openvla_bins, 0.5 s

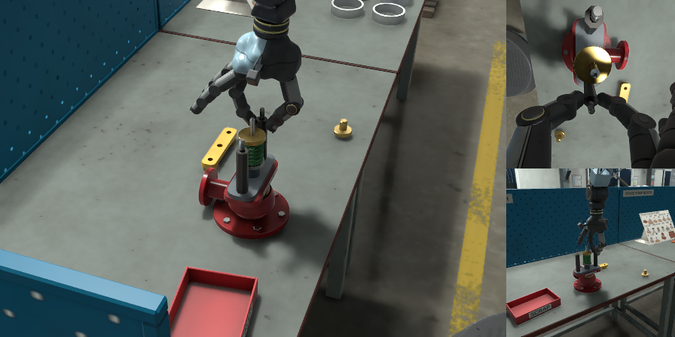R 16 -93 1259, -7 78 62, -94 -27 22, 15, tips 0 -20 175, 30 117 163, 0 18 178, -30 119 161. Camera 881, 1 -79 -61

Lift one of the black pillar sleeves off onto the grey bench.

129 89 98 128 128 128 1 128 128 128 128 118 134 128 128 128 128 119 134
